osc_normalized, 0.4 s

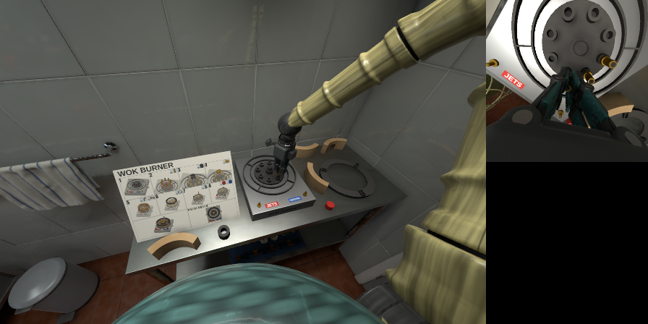R 617 -263 142, -1 0 -100, 58 -82 0, 7. Base. Camera 132 -14 679, 72 -11 -69, -16 -99 0

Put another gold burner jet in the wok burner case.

[0.002, 0.007, -0.007, 0.000, 0.000, 0.000, 1.00, 0.000, 0.000, 0.000]
